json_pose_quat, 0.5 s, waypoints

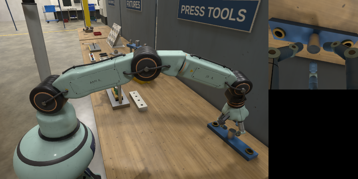R 717 -229 78, 27 0 -96, 26 96 8, 47, tips 0 -31 146, 27 16 146, -28 16 146. Base. Camera 124 -617 608, 27 83 -50, 95 -32 -2
{"arm": {"position": [0.717, -0.229, 0.078], "rotation": [0.135, 0.138, 0.981, 0.021], "gripper": 0.047, "thumb": [0.000, -0.031, 0.146], "index": [0.027, 0.016, 0.146], "middle": [-0.028, 0.016, 0.146]}, "base": [0.000, 0.000, 0.000]}

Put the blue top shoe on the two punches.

{"arm": {"position": [0.716, -0.229, 0.055], "rotation": [0.130, 0.142, 0.981, 0.019], "gripper": 0.048, "thumb": [0.000, -0.032, 0.146]}}
